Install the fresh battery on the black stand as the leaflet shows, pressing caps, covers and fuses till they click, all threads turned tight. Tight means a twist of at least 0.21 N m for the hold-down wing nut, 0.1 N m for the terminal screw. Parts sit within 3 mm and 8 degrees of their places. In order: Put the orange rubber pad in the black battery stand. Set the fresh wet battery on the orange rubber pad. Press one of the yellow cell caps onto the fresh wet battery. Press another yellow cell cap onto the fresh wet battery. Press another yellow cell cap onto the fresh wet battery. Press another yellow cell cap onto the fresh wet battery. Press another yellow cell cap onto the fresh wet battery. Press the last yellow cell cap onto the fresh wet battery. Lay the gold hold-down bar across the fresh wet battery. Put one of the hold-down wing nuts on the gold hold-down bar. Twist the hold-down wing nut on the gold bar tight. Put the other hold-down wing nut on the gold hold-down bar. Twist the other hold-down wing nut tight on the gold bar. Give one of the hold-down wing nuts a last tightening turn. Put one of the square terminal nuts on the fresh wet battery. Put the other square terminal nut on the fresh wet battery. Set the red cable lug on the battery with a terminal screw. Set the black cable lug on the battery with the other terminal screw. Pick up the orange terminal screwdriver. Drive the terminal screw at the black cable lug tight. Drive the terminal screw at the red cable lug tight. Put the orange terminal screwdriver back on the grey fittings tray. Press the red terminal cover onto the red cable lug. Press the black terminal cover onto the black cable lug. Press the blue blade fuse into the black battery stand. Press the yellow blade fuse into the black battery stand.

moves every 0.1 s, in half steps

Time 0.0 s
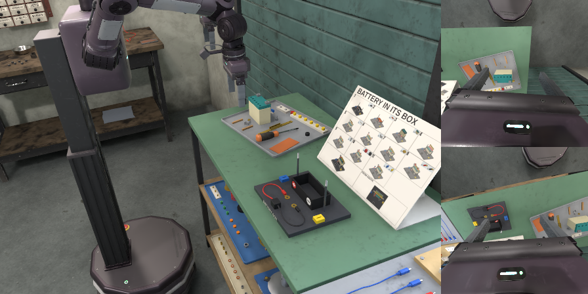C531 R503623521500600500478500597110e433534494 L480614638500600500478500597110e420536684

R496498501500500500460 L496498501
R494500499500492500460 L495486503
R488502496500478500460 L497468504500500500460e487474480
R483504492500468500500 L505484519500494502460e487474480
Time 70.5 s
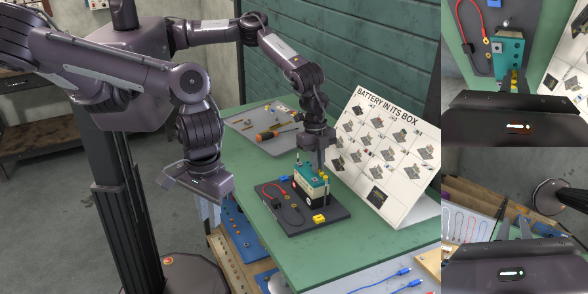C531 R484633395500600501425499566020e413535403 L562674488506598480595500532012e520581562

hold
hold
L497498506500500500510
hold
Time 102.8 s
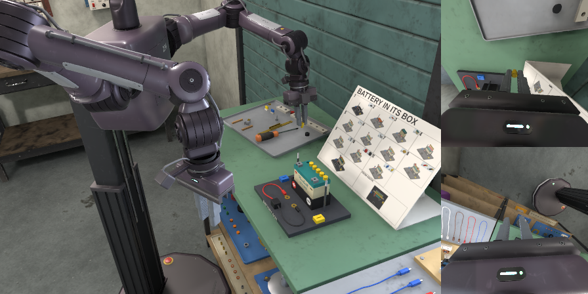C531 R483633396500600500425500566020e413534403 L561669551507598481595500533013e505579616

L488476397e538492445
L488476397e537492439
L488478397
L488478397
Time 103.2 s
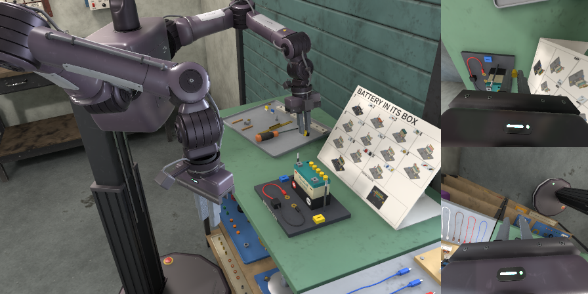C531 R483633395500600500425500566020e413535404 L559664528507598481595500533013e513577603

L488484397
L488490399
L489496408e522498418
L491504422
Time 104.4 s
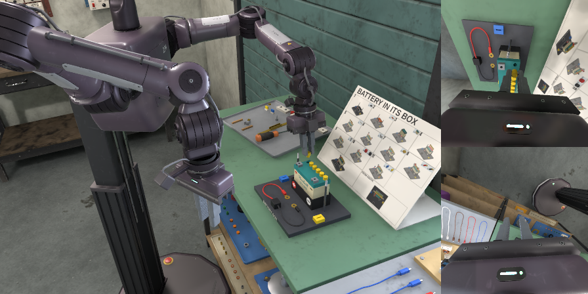C531 R483633395500600501425500566020e413535404 L556667501507598481595500533013e520580580

L499498506
hold
hold
L497500504
hold
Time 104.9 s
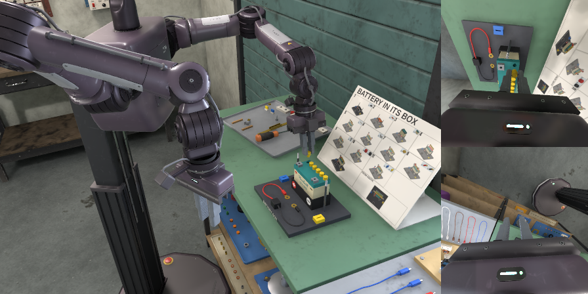C531 R483633395500600501425500566020e413535404 L557667502507598481595500533013e520580580

hold
L498514502
L497528504
L497528504
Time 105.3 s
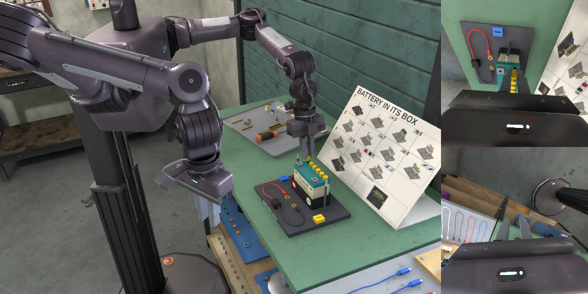C531 R483633395500600501425500566020e413535404 L556670502506598481595500533013e520582580

L500522502
L498520502
L498520502
L498520502
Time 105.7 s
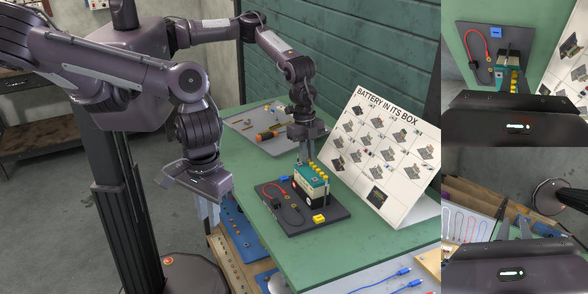C531 R483633396500600500425500566020e413535404 L557674502507598480595500533013e520584579

L497528504500498500500
L497530504
hold
hold
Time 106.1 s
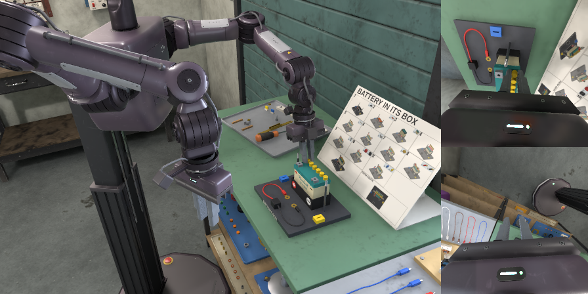C531 R483633396500600500425500566020e413535403 L557674502508598479594499533013e520584579

L497520504
L497512504
L497504504
L495498503
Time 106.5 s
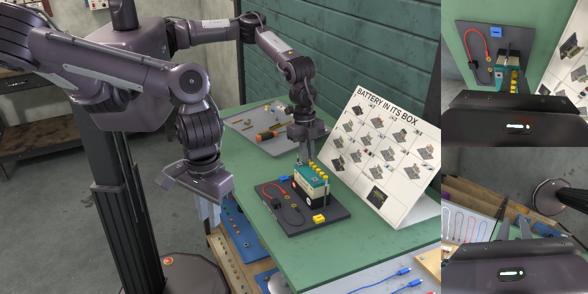C531 R483633395500600501425499566020e413535403 L557674502507598480594500533013e520584579

L495496503
hold
hold
hold
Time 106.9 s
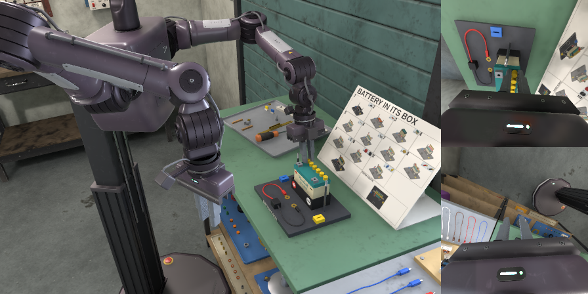C531 R484633395500600501425500566020e412535404 L557674502507598480594500533013e520584580

hold
L497498504500500500510
hold
hold
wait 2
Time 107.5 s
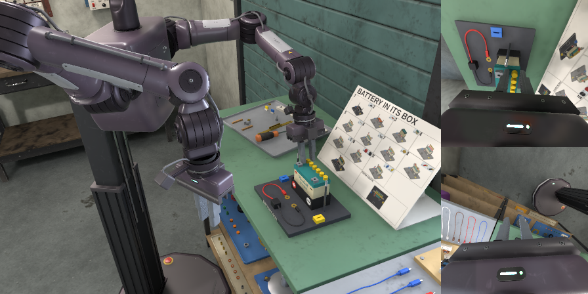C531 R483633395500600501425500566020e412535404 L556674502507598480594500533023e520584580

hold
hold
hold
L497478504500502500500e502484498
L497456510500508500540e499472506
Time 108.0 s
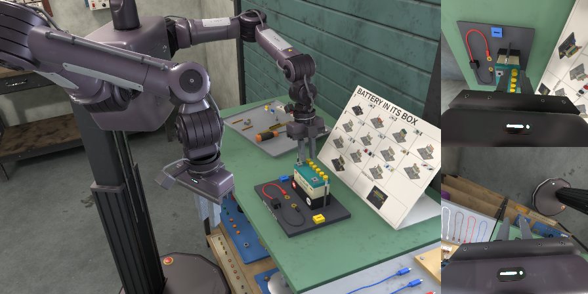C531 R484633395500600501425499566020e413535403 L557671502507598480595500532023e520583580

L492454539502528500540e494466525
L486466573504552501540
L487482591504566501540
L486502599504572501540
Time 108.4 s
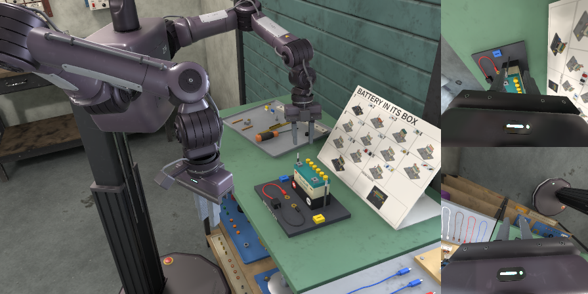C531 R483633396500600500425500566020e412535404 L554665518499598482600499492047e517576590

L484514601506574501536
L484518597506574499500
L487522595505576497500e485482534
L486524597505576497500
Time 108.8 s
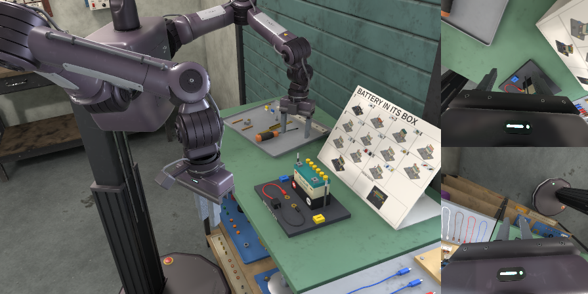C531 R484633395500600501425499566020e413535404 L551670539492599488580499440075e513573600

L486524599505574497500
L488526597503574496500
L490524598503574494500e481508538
L488526597503574494500e478522543
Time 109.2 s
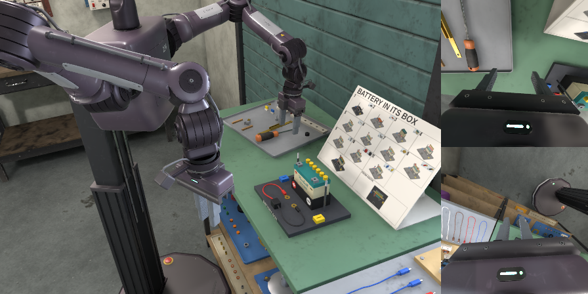C531 R483633396500600501425499566020e413535403 L549675560491600496536499407075e509572608

L488526597501576494500e473522545
L488526595501576494500e469522546
L488524595501576494500e465520546
L488524595499574494500e461522545
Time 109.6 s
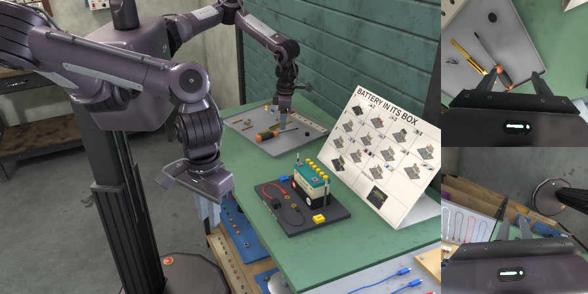C531 R483633396500600501425499566020e413535403 L547681581494600501479499402075e501576620

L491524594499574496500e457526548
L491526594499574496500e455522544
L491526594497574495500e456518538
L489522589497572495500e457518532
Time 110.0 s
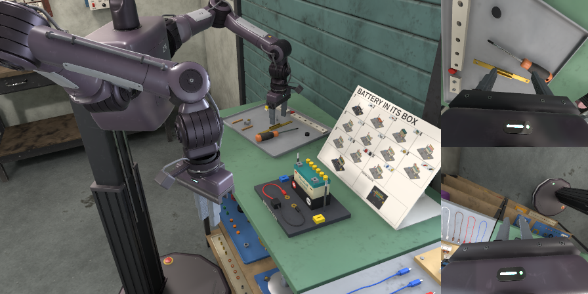C531 R483633396500600500425500566020e413535403 L545687602498600501431499428075e490581630

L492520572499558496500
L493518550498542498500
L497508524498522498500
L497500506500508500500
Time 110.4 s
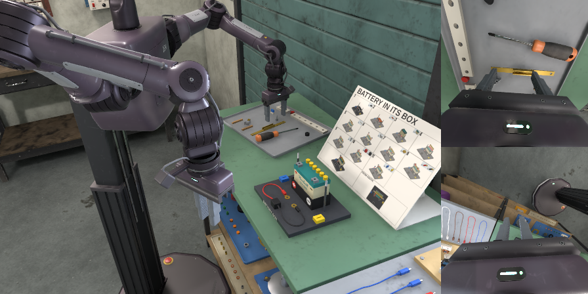C531 R483633396500600500425500566020e413535403 L544690611500600500414499448075e485583634

hold
L498498500
L494498499
L482496499
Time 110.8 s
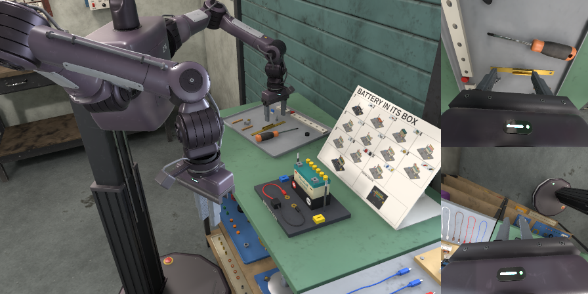C531 R484633396500600500425500566020e413535403 L543690610499600500414499449075e485583634

L467494501500498498500
L462498501
L464502501
L478502499
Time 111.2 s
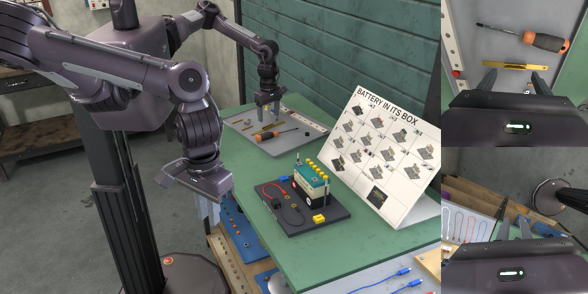C531 R483633396500600500425500566020e413535403 L536690611500600500415500448075e479583638

L492500499
hold
hold
hold
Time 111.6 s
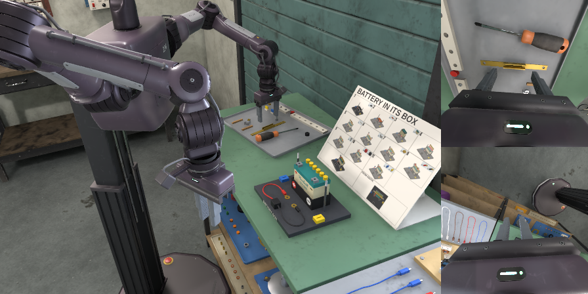C531 R484633396500600500425500566020e413535403 L536690611500600500415500448075e478583638

hold
hold
hold
L498498498
hold
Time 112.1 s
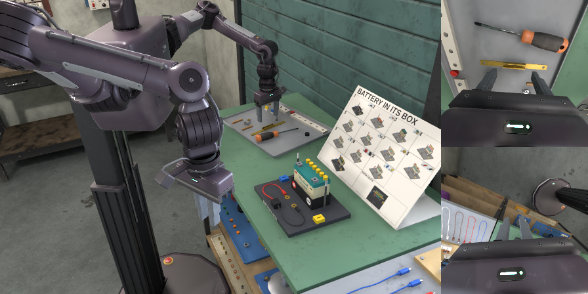C531 R483633396500600500425500566020e413535403 L536690611500600500415500448075e478583638

hold
hold
L498512502
Re506500499 L498526502e511514495
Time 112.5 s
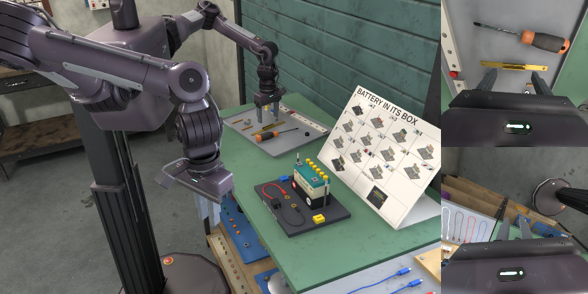C531 R483633396500600500425500566020e413535403 L536692611500600500415500448075e479584638

L498532500
L498532500
L500528500
L498524500
